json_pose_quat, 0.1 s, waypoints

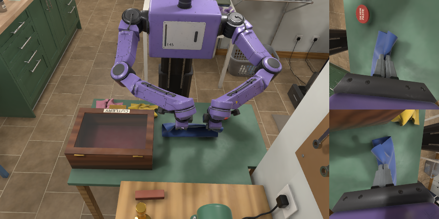R 480 -14 102, -35 0 -94, -94 0 35, 2. L 478 126 101, -34 1 -94, 94 -1 -34, 6. Base. Camera 1150 -117 931, -68 3 -73, 0 100 4
{"right": {"position": [0.480, -0.014, 0.102], "rotation": [0.124, 0.695, -0.697, -0.125], "gripper": 0.002}, "left": {"position": [0.478, 0.126, 0.101], "rotation": [0.125, -0.700, -0.693, 0.122], "gripper": 0.006}, "base": [0.000, 0.000, 0.000]}

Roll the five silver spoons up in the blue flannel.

{"right": {"position": [0.510, -0.014, 0.072], "rotation": [0.102, 0.698, -0.702, -0.103], "gripper": 0.004}, "left": {"position": [0.508, 0.126, 0.071], "rotation": [0.131, -0.699, -0.691, 0.130], "gripper": 0.004}, "base": [0.000, 0.000, 0.001]}
